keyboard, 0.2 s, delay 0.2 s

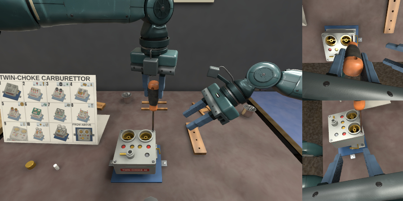R 117 299 299, -72 70 0, 0 -1 100, 43. L 8 224 335, 0 100 0, 97 0 -24, 31. Base. Head 0 37. Camera 519, 0 60 80, 100 0 0

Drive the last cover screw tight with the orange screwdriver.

L> a1 f1 q25 x31
